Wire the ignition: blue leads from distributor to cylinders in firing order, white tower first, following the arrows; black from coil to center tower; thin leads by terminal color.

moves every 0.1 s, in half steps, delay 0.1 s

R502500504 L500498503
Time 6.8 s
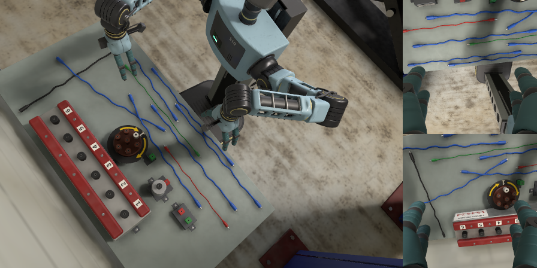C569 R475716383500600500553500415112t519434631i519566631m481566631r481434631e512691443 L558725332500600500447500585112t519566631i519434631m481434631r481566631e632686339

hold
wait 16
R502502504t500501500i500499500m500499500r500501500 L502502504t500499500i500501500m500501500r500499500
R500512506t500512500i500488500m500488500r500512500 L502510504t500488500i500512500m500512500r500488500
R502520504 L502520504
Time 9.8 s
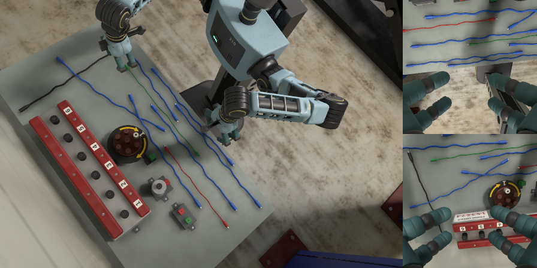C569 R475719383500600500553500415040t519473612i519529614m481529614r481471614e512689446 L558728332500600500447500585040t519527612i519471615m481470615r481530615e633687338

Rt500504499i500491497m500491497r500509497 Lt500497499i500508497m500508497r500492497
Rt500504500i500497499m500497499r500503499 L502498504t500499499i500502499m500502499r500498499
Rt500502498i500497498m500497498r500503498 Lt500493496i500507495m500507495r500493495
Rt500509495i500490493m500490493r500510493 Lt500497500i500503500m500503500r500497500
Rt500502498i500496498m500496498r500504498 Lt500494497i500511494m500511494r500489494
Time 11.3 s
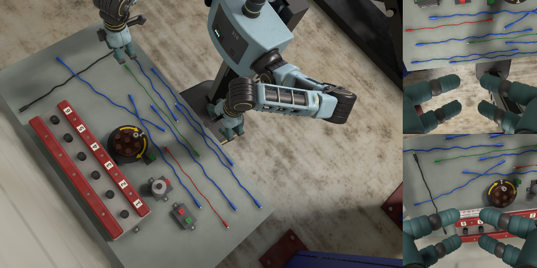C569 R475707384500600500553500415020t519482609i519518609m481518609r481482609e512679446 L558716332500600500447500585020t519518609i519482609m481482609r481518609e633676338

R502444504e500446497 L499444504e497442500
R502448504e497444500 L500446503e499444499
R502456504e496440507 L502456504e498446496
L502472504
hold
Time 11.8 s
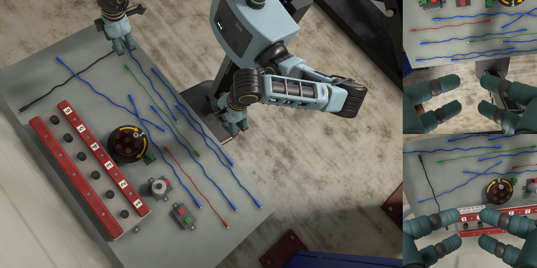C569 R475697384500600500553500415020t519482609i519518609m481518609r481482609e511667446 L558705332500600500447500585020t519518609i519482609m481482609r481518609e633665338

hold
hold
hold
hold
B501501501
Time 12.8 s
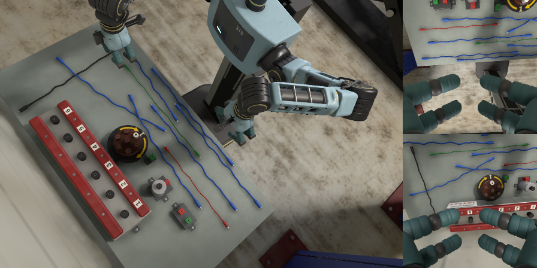C569 R476695367500600499559499419020t519482609i519518609m481518609r481482609e508664434 L562703321500600499441500581020t519518609i519482609m481482609r481518609e636662331

B525522526
B512510512
hold
hold
hold
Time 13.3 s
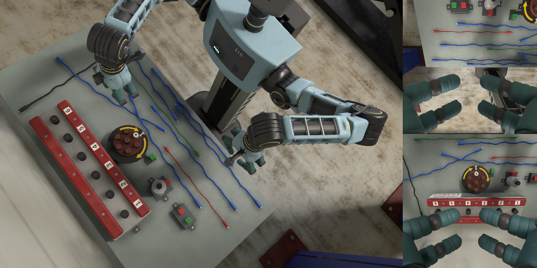C569 R478694347500600500564500423020t519482609i519518609m481518609r481482609e505663416 L567704306500600500436500577020t519518609i519482609m481482609r481518609e641662322

hold
hold
hold
hold
hold
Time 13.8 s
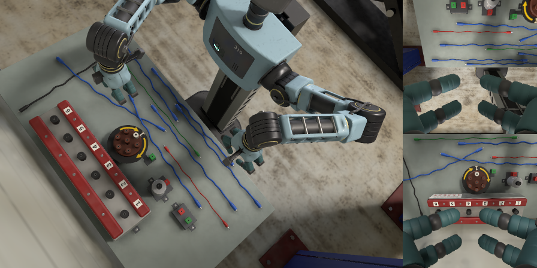C569 R478695345500600501564500423020t519482609i519518609m481518609r481482609e506664414 L567704305500600501436499577020t519518609i519482609m481482609r481518609e640662321

hold
hold
hold
L500500497
hold
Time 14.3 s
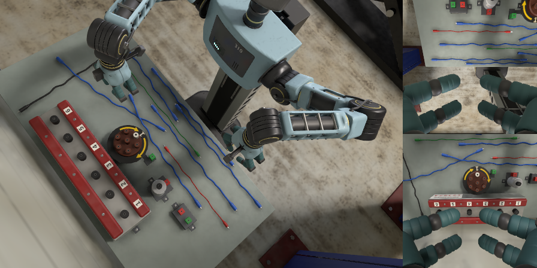C569 R478695347500600500564500423020t519482609i519518609m481518609r481482609e506664414 L567704306500600500437500577020t519518609i519482609m481482609r481518609e640662321

E494503
L501498507 E478513
E461523
E457526
E469519
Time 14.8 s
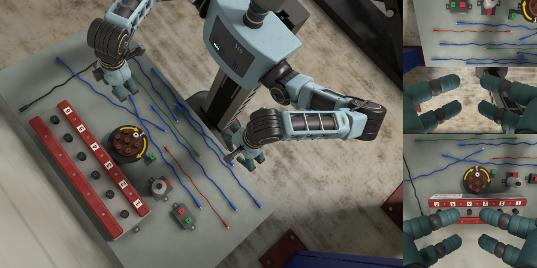C569 R478695347500600500564500423020t519482609i519518609m481518609r481482609e506664414 L567704306500600500437500577020t519518609i519482609m481482609r481518609e641662322

hold
hold
hold
hold
hold
hold
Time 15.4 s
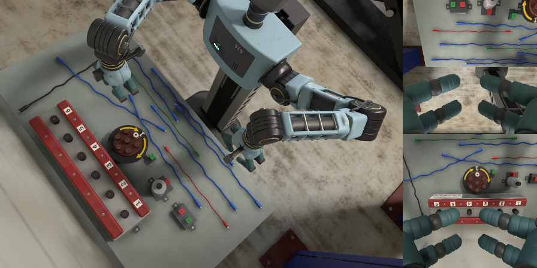C569 R478695347500600500564500423020t519482609i519518609m481518609r481482609e506664414 L567704306500600500437500577020t519518609i519482609m481482609r481518609e641662321

hold
L496502507503500503500
L487506513510498510500e501504496
L472514521519496521500e505510494
L456520528530492533500e510518490
L438522537544486544500e516526487
L422516542555478556500e520534482
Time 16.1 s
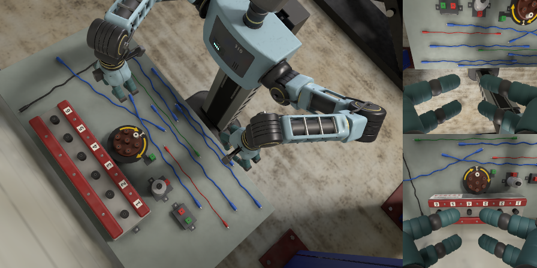C569 R478695347500600500564500423020t519482609i519518609m481518609r481482609e506664414 L563706308492599508436488576020t519518609i519482609m481482609r481518609e641664321

L406504542568466566500e525542479
L394488532578454575500e529550477
L385468511589438581500e532560474
L384454477599422581500e533570473
L393452432610404577500e530576473
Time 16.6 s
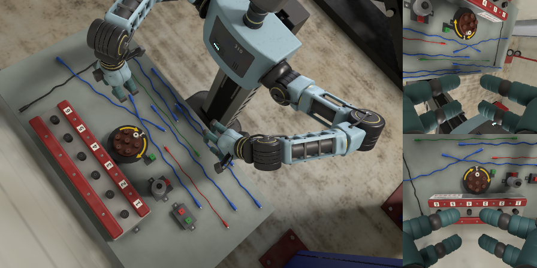C569 R478695347500600500564500423020t519482609i519518609m481518609r481482609e506664414 L544706316447574541439433543020t519518609i519482609m481482609r481518609e646671317

L410468379619386567500e530586473
L437508334627372550500e526590475
L470572304634362530500e520596475
L505652302640358503500
L542736333644362476500e511600480
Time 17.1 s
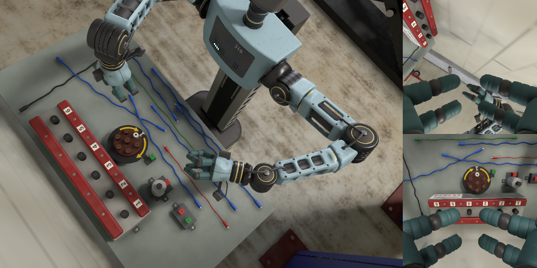C569 R478695347500600500564500423020t519482609i519518609m481518609r481482609e506664414 L526701293402514515480419445020t519518609i519482609m481482609r481518609e651686312

L575802393647370453500e504602483
L602824457647378437500e500600484
L617792503646384436500
L622720512638378445500
L615640502625368461500
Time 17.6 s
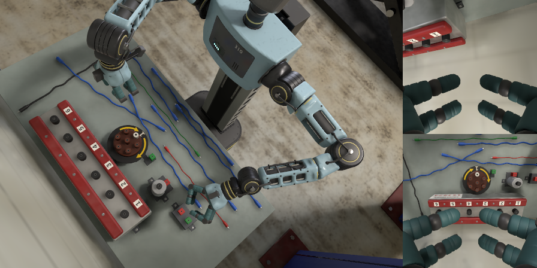C569 R478695347500600500564500423020t519482609i519518609m481518609r481482609e506664414 L538752268424552461543497410020t519518609i519482609m481482609r481518609e652704309

L610578489611360472500
L601538490595358479500
L594514499582364479500
L584500512570376478500e469562493
L573492524560390477500e467558493
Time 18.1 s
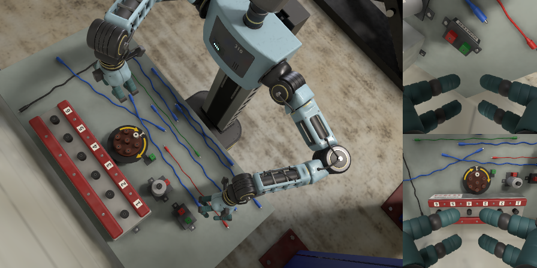C569 R478695347500600500564500423020t519482609i519518609m481518609r481482609e506664414 L560772267471591471596527490020t519518609i519482609m481482609r481518609e649716307

L563488531550408477500e470552496
L551486532541424479500e474540497
L540488527532442483500e477530497
L529490521523458485500e483520496
L519492515e487514497
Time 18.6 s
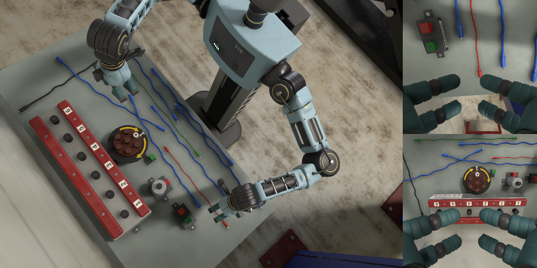C569 R478695347500600500564500423020t519482609i519518609m481518609r481482609e506664415 L572771272496600494584507553020t519518609i519482609m481482609r481518609e644724307

L510494510507488495500
hold
L502498504
hold
hold
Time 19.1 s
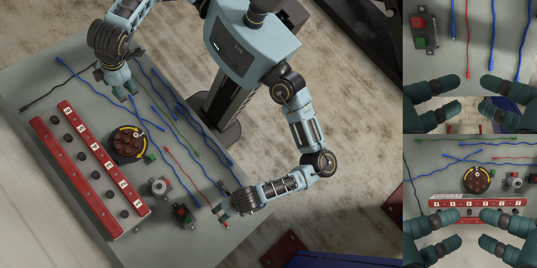C569 R478695347500600500564500423020t519482609i519518609m481518609r481482609e506664414 L575770273500600500578500562020t519518609i519482609m481482609r481518609e643725306

R502502504
R505514497497496495500
R516536484493490484500
R531564466484484469500
R553592448476478454500
R579608433464474437500
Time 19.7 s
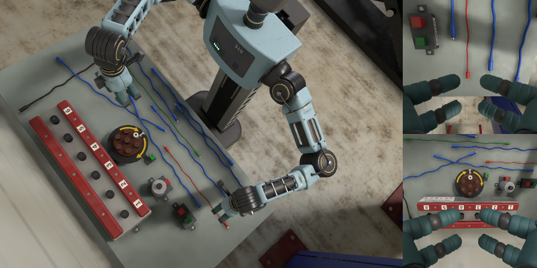C569 R481701343510599496567490427020t519482609i519518609m481518609r481482609e504665414 L575770273500600500578500562020t519518609i519482609m481482609r481518609e643725306

R609614421452476419500
R635600417442482403500
R651570417434496389500
R652528423430512378500
R627482434432534369500
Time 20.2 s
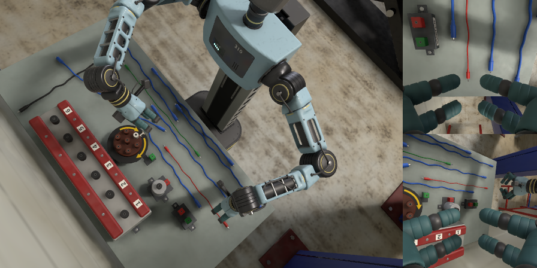C569 R505720326563572471553433448020t519482609i519518609m481518609r481482609e490678417 L575770273500600500578500562020t519518609i519482609m481482609r481518609e643725306

R581444445440556365500
R520426460455576369500
R464440465478592386500e448638582
R427476463505598409500e467612574
R413526457533598431500e485584547
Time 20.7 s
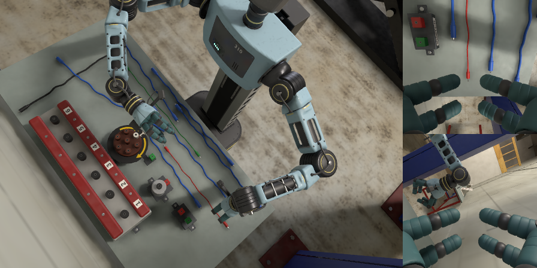C569 R516709314568494427465410475020t519482609i519518609m481518609r481482609e475704429 L575770273500600500578500562020t519518609i519482609m481482609r481518609e643725306

R415574461555592449500
R427614476573584462500e500550516
R444644505585574469500e502542510
R466664542597562476500e504538508
R489672579605550483500e504534508
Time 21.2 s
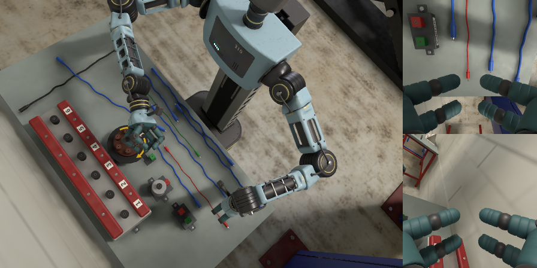C569 R500726307516515403426437478020t519482609i519518609m481518609r481482609e473717436 L575770273500600500578500562020t519518609i519482609m481482609r481518609e643725306

R511668610608538488500e505530504
R526656635607526492500e505526504
R538636655606514497500e505524504
R543612668602504499500e506522502
R544586671598496500500e506522499
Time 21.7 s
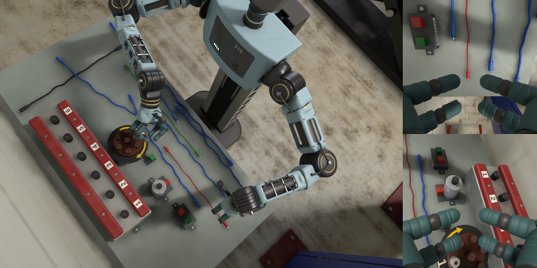C569 R502758330500574433415464461020t519482609i519518609m481518609r481482609e474723438 L575770273500600500578500562020t519518609i519482609m481482609r481518609e643725306

R540562665590490501500e507522498
R535542656580488504500e505516497
R528524639570486503500e505514497
R520512617559486504500e505514497
R515504595547486503500e505508494
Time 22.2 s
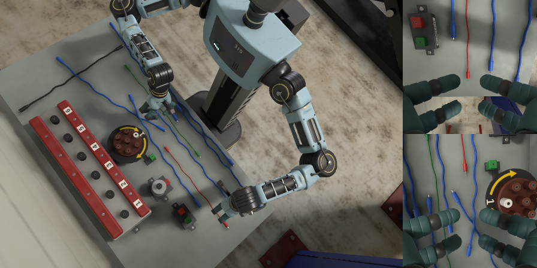C569 R509770361501598480419489443020t519482609i519518609m481518609r481482609e475727439 L575770273500600500578500562020t519518609i519482609m481482609r481518609e643725306

R510500570536490504500e503508497
R506498546
R502498525513496503500
hold
hold
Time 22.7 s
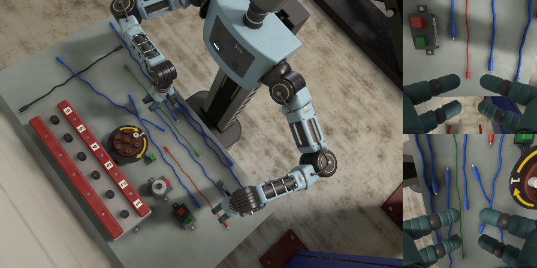C569 R510770372500600499422499437020t519482609i519518609m481518609r481482609e475729439 L575770273500600500578500562020t519518609i519482609m481482609r481518609e643725306

hold
L505510507
L511528512
L519560518
L527588524
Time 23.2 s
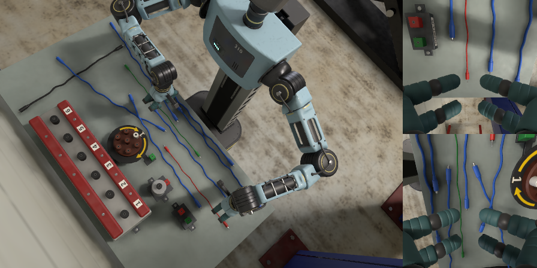C569 R510770372500600500423500437020t519482609i519518609m481518609r481482609e475729439 L575772274500600500578500562020t519518609i519482609m481482609r481518609e644725307

L531608528
L531618531
L537618533
L540610533
L532578527
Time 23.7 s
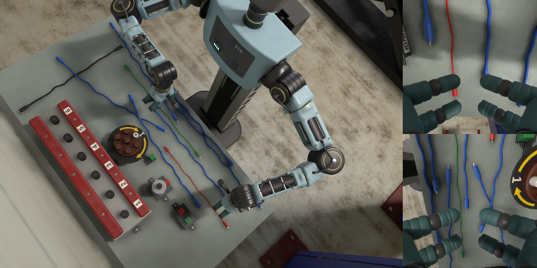C569 R510770372500600500423500437020t519482609i519518609m481518609r481482609e475729439 L581794279500600500578500562020t519518609i519482609m481482609r481518609e649723309

hold
hold
hold
hold
hold
Le499518504
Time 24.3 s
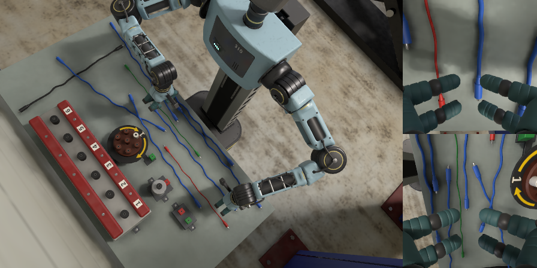C569 R510770372500600500423500437020t519482609i519518609m481518609r481482609e475729439 L584802281500600500578500562020t519518609i519482609m481482609r481518609e651722310

L500498503e501542514
Le502566525
Le501584537
Le496594543
Le489592545
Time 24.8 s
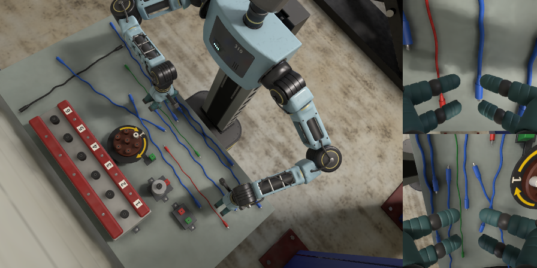C569 R510770372500600500423500437020t519482609i519518609m481518609r481482609e475729439 L584802281499600500578500562020t519518609i519482609m481482609r481518609e652730313

hold
hold
hold
hold
hold
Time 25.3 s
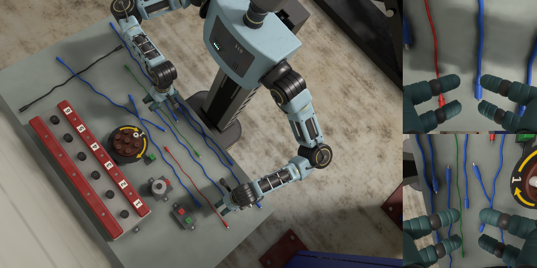C569 R510770372500600500423500437020t519482609i519518609m481518609r481482609e475729439 L584802281500600500578500562020t519518609i519482609m481482609r481518609e651741319

R501530506
R502562510
R503590513
R503600513498498499500
R504602514
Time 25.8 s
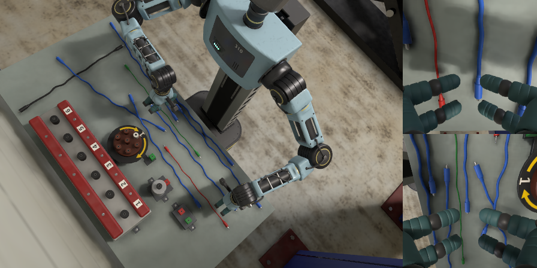C569 R510779373500600500422500437020t519482609i519518609m481518609r481482609e476732440 L584802281500600500578500562020t519518609i519482609m481482609r481518609e651741319

R505602512
R504604514500498500500
R504598514
R502572510
R502540507
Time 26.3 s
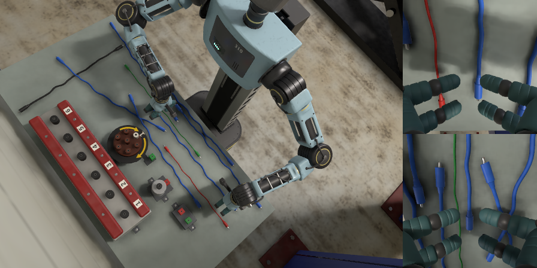C569 R511799375500600501423501436020t519482609i519518609m481518609r481482609e479740444 L584802281500600500578500562020t519518609i519482609m481482609r481518609e651741319

hold
hold
hold
R500500503
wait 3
R500498500
hold
hold
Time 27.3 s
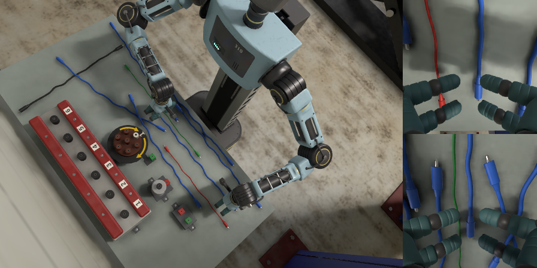C569 R511803375500600500423500436020t519482609i519518609m481518609r481482609e480742445 L584802281500600500578500562020t519518609i519482609m481482609r481518609e651741319

hold
R499524502i500499500m500499500r500501500 L509526518500498500500
R499548502t500504498i500494497m500494497r500506497e506510499 L516554528
R499566502t500501500i500499500m500499500r500501500 L514570530500496497500
R500566503t500506496i500492495m500492495r500508495 L509570520498498499500
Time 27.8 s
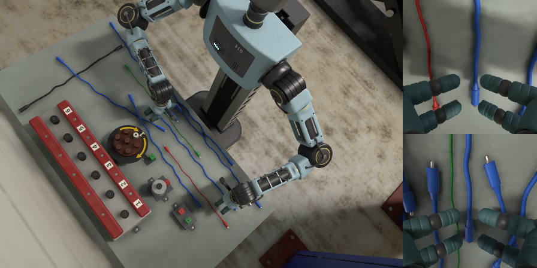C569 R511807375500600501423500436016t519484608i519515608m481515608r481485608e480742444 L586806283500600500578500563020t519518609i519482609m481482609r481518609e652742320

R500556503t500500501i500501501m500501501r500499501 L502556510
R500542503 L502542504
R500526503 L500524503500500500500
hold
hold
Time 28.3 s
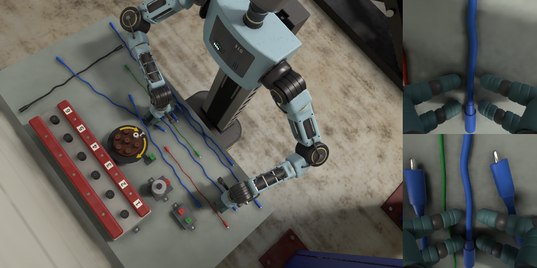C569 R511816375500600501423500436014t519485608i519515608m481515608r481485608e482745444 L586816285500600500577500564020t519518609i519482609m481482609r481518609e651746323

Ri500501501m500501501
Rr500499501
Rt500499501 Lr500501500
Rt500504501i500496501m500496501r500504501 Lt500495500i500505500m500504500r500495500
L500506503m500505500
R499506502t500504501i500496501m500496501r500504501
Rt500504501i500496501m500496501r500504501 L502504501t500496501i500504501m500504501r500496501
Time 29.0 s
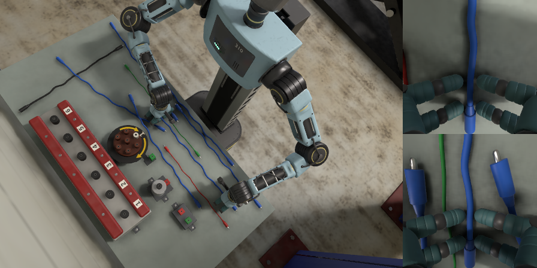C569 R511816375500600500423500436008t519488609i519512608m481512608r481488608e482745444 L586816285500600500577500564012t519514608i519486608m481486608r481514608e651746323

R500504503t500504501i500496501m500501501r500499501 L502502501t500496501i500504501m500504501r500496501
Rt500505500i500495500 Lt500496501i500504501m500504501r500496501
Rt500501500i500499500m500499500r500501500 Lt500496501i500504501m500499501r500501501
R499506502t500504497i500494496m500493496r500507496 Lt500495500i500505500
Rt500507494i500489492m500488492r500512492 Lt500499500i500501500m500501500r500499500
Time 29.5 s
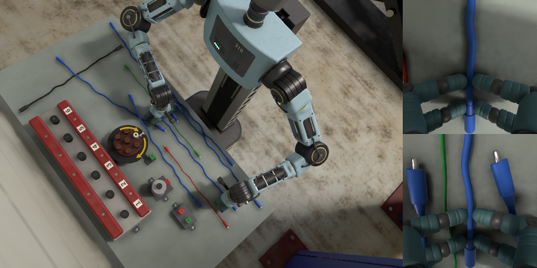C569 R511816375500600500424500436004t519491609i519511609m481512609r481488609e482745444 L586816285500600500577500564004t519510610i519489609m481488609r481511609e651746323

R499506502500500500500t500509493i500486489m500485489r500514489 Lt500496497i500506496m500507496r500493496
R499504502t500509493 L502504501t500493494i500511492m500513492r500487492
R500496503m500487490 L502496501t500491492i500514488m500515488r500485488
R500488503 L502486501i500514489m500514489r500486489
R500476503 L502474501
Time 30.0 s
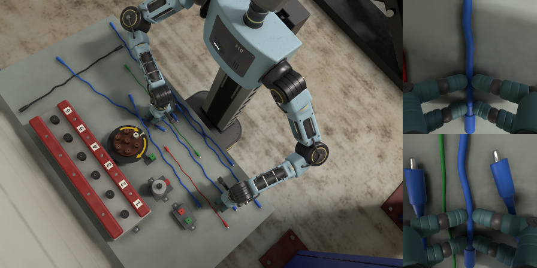C569 R511816375500600500424500436003t519491608i519510608m481510608r481490608e482745444 L586816285500600500577500564003t519509609i519490609m481490609r481510609e651746323

R500462503t500506495i500490493m500491493r500509493 L502462501t500494495i500510493m500510493r500490493
R499456504t500504497i500493496m500494496r500506496 L500454503t500496497i500507496m500506496r500494496
R500456503 L500454503
R500468503 L500466503
R500480503r500506496 Lt500495496i500508494m500508494r500492494
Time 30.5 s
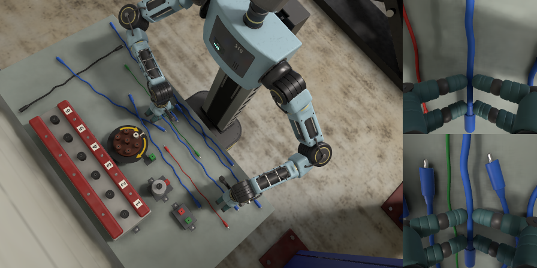C569 R511809375500600500424500436004t519491609i519510609m481511609r481490609e481744445 L586809285500600500577500564003t519509609i519490609m481490609r481510609e652743322

Lt500495497i500507496m500507495r500493495
hold
hold
hold
R493482502497504497500 L492482506503498503500
R485460503492510494500 L483464512508496506500
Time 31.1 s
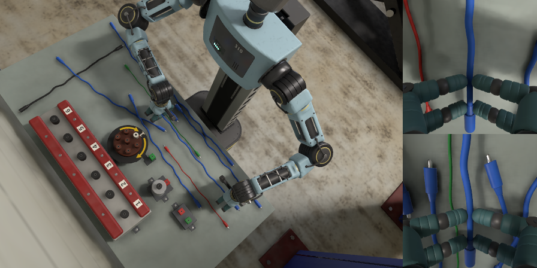C569 R511807375500600500424500436004t519491609i519510609m481511609r481490609e480743445 L586807285501600500577500564003t519509609i519490609m481490609r481510609e653742322

R469426503486520489500e475468539 L467434522514490514500
R455400502480528483500 L451410532520486519500
R442384499474532481500r500507495 L439394540525482523500
R431380495471534481500t500506496i500491494m500491494r500508494 L432390542528478526500i500508494m500508494r500492494
R421386492470536483500i500490493m500490493r500510493 L425392544528476528500t500494495i500510493m500509493r500490493
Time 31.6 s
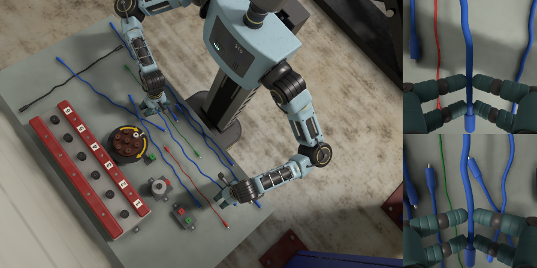C569 R505794375507599490416501446004t519491609i519510609m481511609r481490609e476737453 L579795289491599509573500569003t519509609i519490609m481490609r481510609e651743321

R414392489467536483500t500507495i500489492m500489492r500511492 L422396545527474530500t500493495i500511492m500511492r500489492
R406402485466536485500t500508494i500488491m500488491r500512491 L418402546526472532500t500492494i500512491m500512491r500488491
R399412481465536486500t500509494i500486490m500487490r500513490 L417410548524470530500t500491493i500513490m500513490r500487490
R391424478465536489500 L414418548523468532500i500514489m500513489r500486489
R385436476464536491500 L411426548522468533500
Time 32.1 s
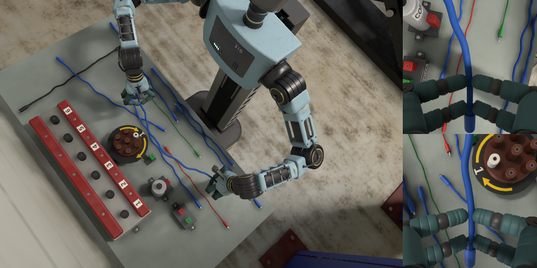C569 R488773371513594467405501467003t519491608i519510609m481510608r481490608e474730465 L563775298470593522559500581003t519509609i519490609m481490609r481510609e645746319

R379448471462536492500 L407436550519468534500e454542512
R373458468463536495500t500509493 L403444552518468535500
R370468466461536497500e502500510 L399454554516468534500
R367474466462536499500e502502504 L395464559515468536500
R372478467460536501500e501506498 L389474559514468537500
